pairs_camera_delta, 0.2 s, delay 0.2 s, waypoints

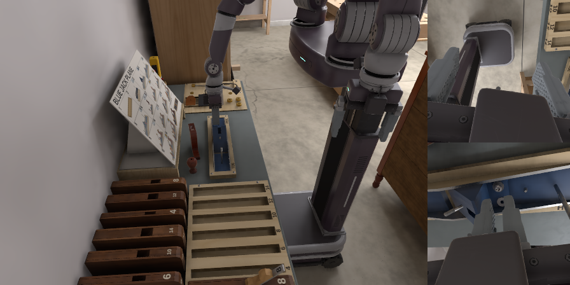R 9 -90 1131, 5 86 50, -3 -50 86, 14. L 338 -24 642, 4 78 63, -97 -11 20, 94. Base. Camera 716, -5 -78 -62

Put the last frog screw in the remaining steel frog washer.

R: position x=+6 y=-88 z=-18 rotation rx=+0.1 ry=+0.2 rz=-0.2 | L: position x=+0 y=-1 z=+0 rotation rx=+0.0 ry=+0.4 rz=+0.4 | base forward=+0 left=+0 turn_left=+0.0
